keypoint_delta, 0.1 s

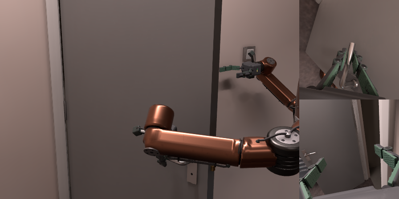R 409 374 1969, -91 7 -42, -42 -4 91, 138. L 53 533 1224, 9 74 67, 53 -61 60, 19. Camera 1548, 0 25 97, 100 0 0

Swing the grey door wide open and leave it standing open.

R500500500 L502490490511486514485516484
